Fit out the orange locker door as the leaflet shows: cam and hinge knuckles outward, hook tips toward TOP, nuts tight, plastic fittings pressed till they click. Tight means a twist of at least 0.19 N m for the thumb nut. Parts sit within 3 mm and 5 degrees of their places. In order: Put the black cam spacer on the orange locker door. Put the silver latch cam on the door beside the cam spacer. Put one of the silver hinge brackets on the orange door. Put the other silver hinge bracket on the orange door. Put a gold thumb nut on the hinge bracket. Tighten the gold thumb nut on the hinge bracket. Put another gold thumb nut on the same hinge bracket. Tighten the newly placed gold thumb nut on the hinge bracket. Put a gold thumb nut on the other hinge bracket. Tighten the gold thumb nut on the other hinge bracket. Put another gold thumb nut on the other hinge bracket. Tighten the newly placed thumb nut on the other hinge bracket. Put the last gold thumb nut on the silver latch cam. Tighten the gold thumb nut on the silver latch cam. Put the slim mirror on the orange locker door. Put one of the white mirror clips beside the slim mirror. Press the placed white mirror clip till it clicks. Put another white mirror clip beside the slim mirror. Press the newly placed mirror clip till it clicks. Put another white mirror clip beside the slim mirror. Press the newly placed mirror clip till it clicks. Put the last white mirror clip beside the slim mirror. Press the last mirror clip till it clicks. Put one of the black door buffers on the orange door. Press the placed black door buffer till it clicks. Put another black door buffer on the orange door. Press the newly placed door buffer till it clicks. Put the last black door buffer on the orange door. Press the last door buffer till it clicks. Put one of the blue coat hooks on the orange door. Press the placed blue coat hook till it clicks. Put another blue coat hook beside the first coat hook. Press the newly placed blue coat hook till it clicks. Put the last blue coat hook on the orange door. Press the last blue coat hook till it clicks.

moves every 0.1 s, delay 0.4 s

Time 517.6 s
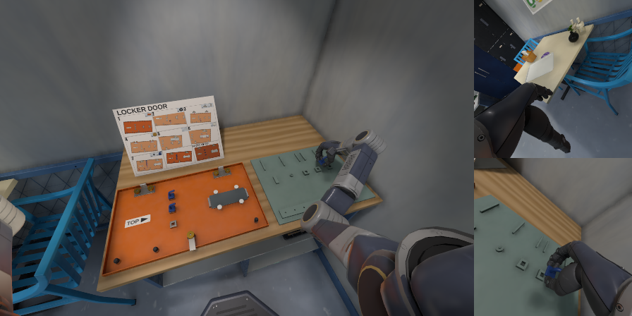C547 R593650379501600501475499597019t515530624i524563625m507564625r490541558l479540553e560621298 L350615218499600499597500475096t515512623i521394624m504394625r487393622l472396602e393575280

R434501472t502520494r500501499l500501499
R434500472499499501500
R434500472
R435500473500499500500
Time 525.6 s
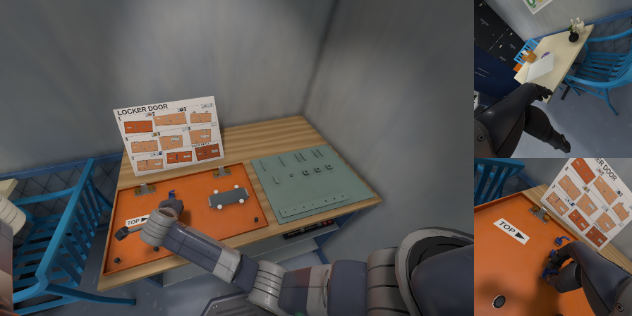C547 R443662319498600502471498596008t514534624i524557625m506557624r490540566l478539560e523632265 L350615219499600500597500475096t515512623i521394624m504394625r487393622l472396602e394575281

Rt502503499
R505520497t502498500i501508502m501509503
R503509498t503488499i501518501m500519502
R502496499t503480499i502527500m500528501
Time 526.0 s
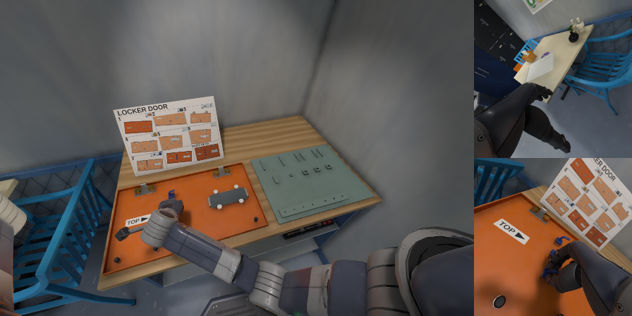C547 R443662320497600503471497596008t514534624i523557625m506557624r490540566l478539560e523632266 L350615219499600500597501475096t515512623i521394624m504394625r487393622l472396602e393576281

R501482501t501481500i501528500m500528501
R502466499t499492500i499508499m500507499
R509459494i499496501m500497500
R515456489i499493501m500493500
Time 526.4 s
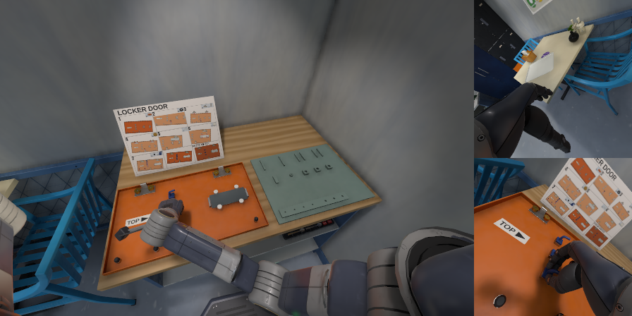C547 R443662319499600501471498596014t515532624i523560624m506561624r490540566l478539560e523632266 L350615219499600500597500475096t515512623i521394624m504394625r487393622l472396602e393576281

R524459484m500495500
R531464480i500498500
R532469480
R530472481
